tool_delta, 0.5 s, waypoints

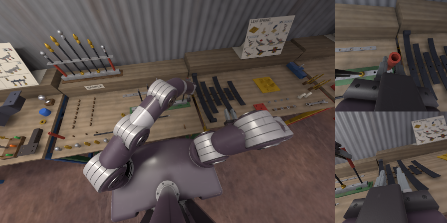R 414 673 374, -4 0 100, 100 -1 4, 32. L 136 639 584, 7 67 74, 100 -1 -10, 22. Base. Camera 907, 0 87 48, 100 0 0

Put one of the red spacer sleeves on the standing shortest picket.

R500500499500500501500 L426499567500501500478 B500500500
